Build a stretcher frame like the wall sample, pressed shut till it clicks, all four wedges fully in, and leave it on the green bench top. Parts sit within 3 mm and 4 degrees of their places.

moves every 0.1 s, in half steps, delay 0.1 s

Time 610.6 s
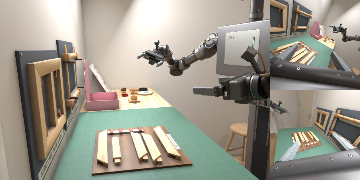C511 R517517551461517410413462530110e577537656 L554527409444512582581487557110e655523373

hold
B504500500
B514500500
B527500500
B539500500
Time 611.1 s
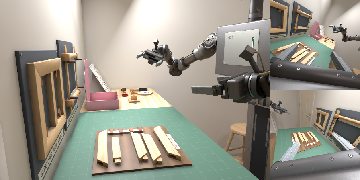C511 R515516551461517409413461530110e575537655 L551526408444512582581488557110e653523373

B549500500
B558500500
B563500500
B563500501
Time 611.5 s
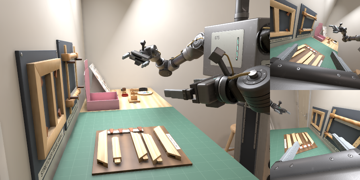C511 R492517543461517410413461530110e556537649 L529527400444512582581487557110e634523366

B560500501
B554500500
B547500500
B536500500
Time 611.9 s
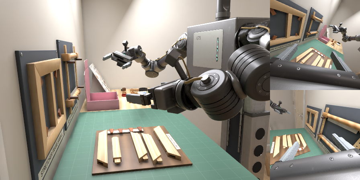C511 R468517535461517409413462530110e531537640 L505528392444512582581487557110e609523358

B524500500
B511500499
B502500491
B499500476
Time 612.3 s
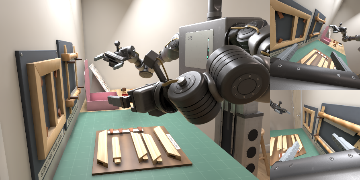C511 R459517532461517410413462530110e520537637 L496528389445512582581487557110e598523355

R504498504 L502498504 B499500458
R496502506 B500500444
L492502506 B500500438
B500500437
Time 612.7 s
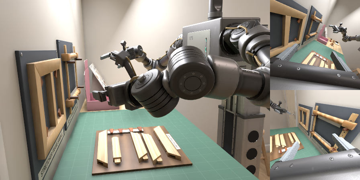C511 R464517552449517416418462542110e535537646 L481527406456512589588487545110e581523356

B500500443
B500500454
B500500470
R498500496 L500500496
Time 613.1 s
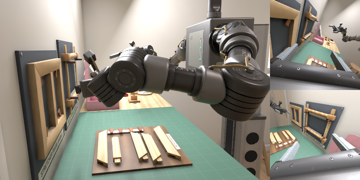C511 R473517574437517425425462554110e559537656 L466527427471512595594487531110e555523363

R498500494 L502500494
hold
hold
hold
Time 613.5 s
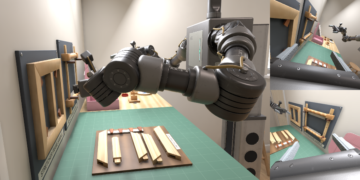C511 R473517574436517425426461555110e561537657 L466527427471512595595487530110e552523364

hold
hold
hold
R502500494500500500460 L502500498500500500460
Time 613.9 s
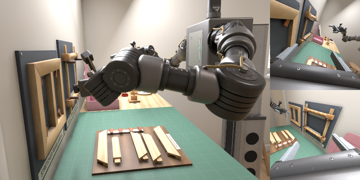C511 R473517575436517425426462555110e561537656 L466527428471512595594487530110e552523364

R505508476504496496460 L508504498496500500460
R510516450506492494460 L516510497492502500460
R516524427508490492460 L526516493488504499460
R518530409513488489460 L533520490486504499460
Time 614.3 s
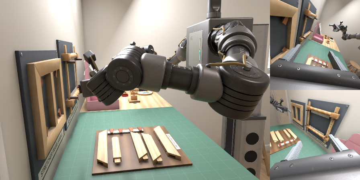C511 R475519567439521423423462551082e557537655 L468529427472516595595488530084e554522363

R521532403515486487468 L539524488482504497465
R521532401513486487500 L543526488480506497500
R523532403513486489500 L543526488478506499500
R521532405513486489500 L543526488480506499500
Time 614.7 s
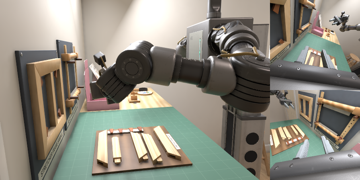C511 R479526546450534420415465539042e541538646 L477534424476529593596491528042e559517359

R521532405513486487500 L545526486480506497500
R523532405513486487500 L543526486480504499500
R523532405515486489500e423478426 L543526486478504499500
R523532403515486489500e427464432 L545526486478506497500
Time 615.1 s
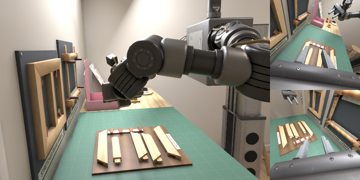C511 R483533526462545420408470527042e523538631 L486540422479543588596494526042e565512356

R523532405513486489500e433462429 L545526486480506497500
R523532405513486487500e438472417 L545526486480506499500
R521530405513486487500e444468415 L545526486480506499500
R521530403513486489500e450470409 L545526486478506497500
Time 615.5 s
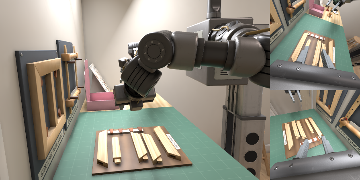C511 R488540505475556421404477514042e509532615 L495545419483556581597497523042e570506354

R523532405513486489500 L545526486478506497500
R525532407513486487500e465476402 L545526486480504499500
R523530407513486489500e469464406 L543524486480504499500
R521528407513486489500 L543524486480506497500
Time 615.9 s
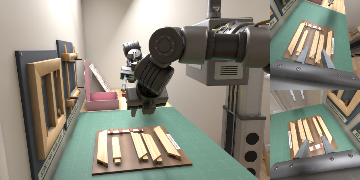C511 R493547484488566425401485502042e499526594 L505551416487568572598498520042e576501352

R521528407513488489500 L541522486480506497500
R520530409513488489500 L537522486482504499500
R522528413513486489500 L531518487486504499500
R520524419510488490500 L526514491488504499500
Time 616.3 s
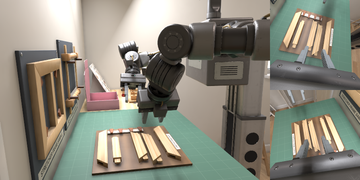C511 R497554464502573432401494491042e496521572 L513556412490578562599500516042e580497352

R515520437508492492500 L520510495490502500500
R510514456506494494500 L514506497494502498500
R505506478 L508502500
L502500500498500500500
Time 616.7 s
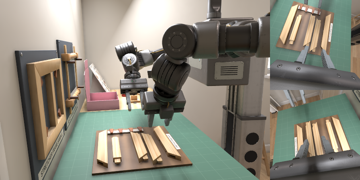C511 R500558451510577437401500484042e497518555 L517558411492582557599500514042e581495352

hold
hold
hold
hold
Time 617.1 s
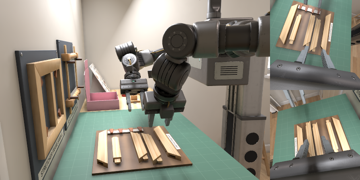C511 R500558451510577437401500485042e498518554 L517558411492582557599500515042e582494352

R500504500 L500504502
R500516502e502520500 L500518502e500516500
R500534502e502538500 L500534500e500532500
R500548500e502546500 L498546500e500542500
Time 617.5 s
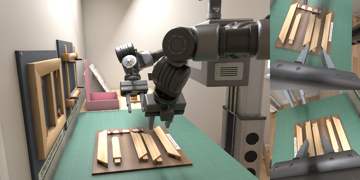C511 R500561451510577437401500485042e498519554 L517561411492582557599500515042e581496352

R498548498e500544500 L498548500e500542500
R500544500e500544500 L500546500e500542500
R502538502e500542500 L500538500e502540500
R502530502e498536500 L502530502e502540500
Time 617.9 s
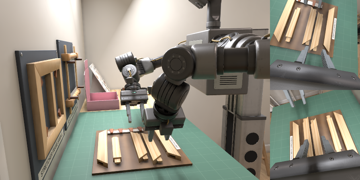C511 R500571451510577437401500485042e498529554 L517571411492582557599500515042e581505352

R500514500 Le502524500
hold
L500498500
hold
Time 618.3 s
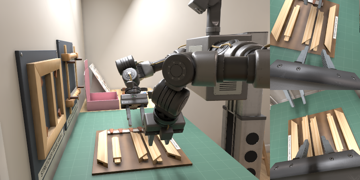C511 R500574451510577437401500485042e498534554 L517574411492582557599500515042e582510352

hold
L498522508
L497542516
L495554520
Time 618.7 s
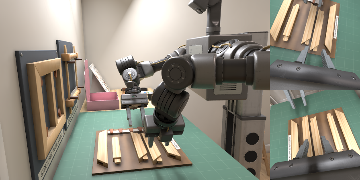C511 R500574451510577437401500485042e498534554 L517577412492582557599500515042e581511352

L497556516
L497550512
L500540508
L500528504
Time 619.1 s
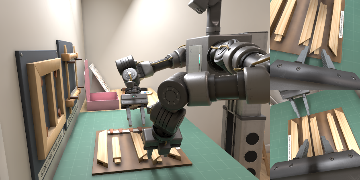C511 R500574451510577437401500485042e498534554 L516588415492582557599500515042e578516352

L500518504500500500460
L500508502500500500460
L500504500500500500460
hold
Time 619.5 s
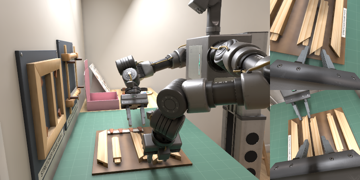C511 R500574451510577437401500485042e498534554 L516591416492582557599500515034e577519352

L502502500500500500490
L502502500500500500490
L502502500500500500490
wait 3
L509500484
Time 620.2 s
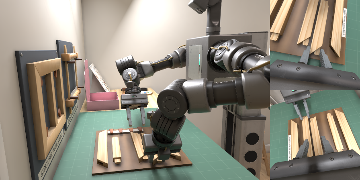C511 R500574451510577437401500485042e498534554 L516591416491582557599500515032e577518352

L516500469
L518500465
L515500471
L507500484
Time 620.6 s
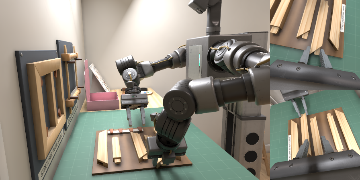C511 R500574451510577437401500485042e498534554 L519591410492582557599500515032e580514352

hold
hold
L500500500500500500511
hold
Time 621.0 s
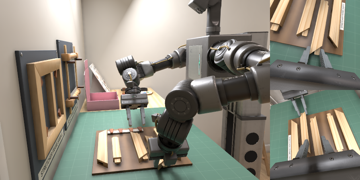C511 R500574451510577437401500485042e498534554 L519591409492582557599500515032e581513352

hold
L500500502
R500502500 L500500506
R500514494 L499494524
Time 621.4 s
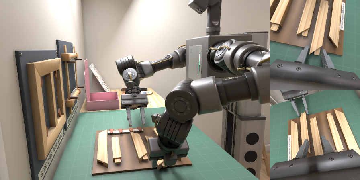C511 R500574451510577437401500485042e498534554 L519591409492582557599500515043e581513352

R503530488 L496490544
R503542484 L491492560
R503548484 L491496568
R503544486 L491500570e467552510
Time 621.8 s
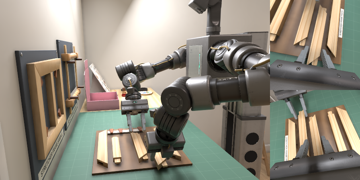C511 R501581448510577437401500485042e499537552 L518590419492582557599500515043e579516352

R502540492 L491500566
R500534494 L493502556
R500528496 L494504544
R500518498 L497506530
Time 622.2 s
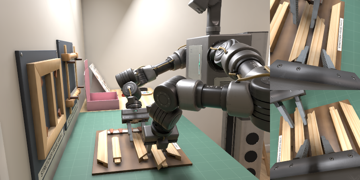C511 R501589446510577437401500484042e501541551 L516590432492582557599500515043e571527355

R500510500500502500460 L497504518500502500460
R500506500500502500460 L500504508500502500460
R500504500500500500460 L500504502500500500460
R500500500500500500463 L500502502500500500460
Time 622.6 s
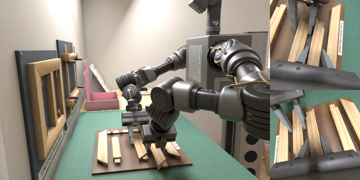C511 R501591446510577437401500485035e502543550 L516591435492582557599500514035e568531356

hold
hold
L500502500
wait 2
R494476500 L500476500
R486450503 L500452500
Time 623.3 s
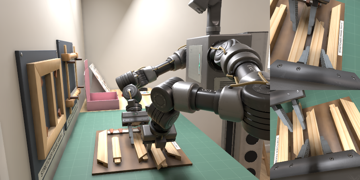C511 R501591446510577437401500485035e502543550 L516591435492582557599500514035e568531356

R477440527500506500500 L498444504500498500500
R471450557500514500500 L498452508500496500500
R470472583498520500500 L493470514500494500500
R471494597498522500500 L489486517500492500500
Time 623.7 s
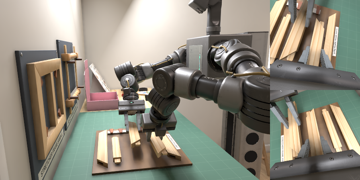C511 R495580454505577436400500492035e498537556 L515580436491582557599500516035e567527356

R473504603500524500500e499528598 L487496519500490500500
R475504601500526500500 L487498519500488500500
R477502601500528500500 L487500519500488500500
R477502603500532498500 L483502523500486500500
